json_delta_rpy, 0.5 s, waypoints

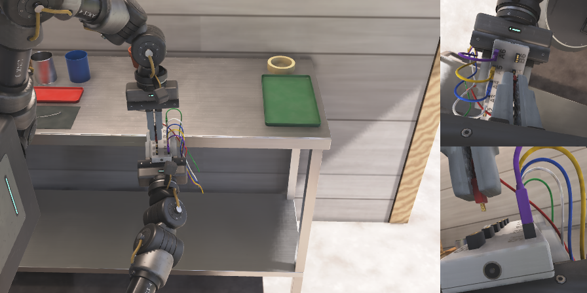R 382 363 166, -12 92 37, 99 13 0, 44. L 380 309 214, 1 -12 -99, -99 -14 0, 4. Camera 543 -637 896, -1 80 -60, 100 2 0

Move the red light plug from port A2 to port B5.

{"right": {"position": {"x": -0.1, "y": -0.4, "z": 0.7}, "grip": 0.32}, "left": {"position": {"x": -0.7, "y": -0.3, "z": -6.2}, "rotation": {"roll": 0.1, "pitch": 0.0, "yaw": 0.0}, "grip": 0.00}}
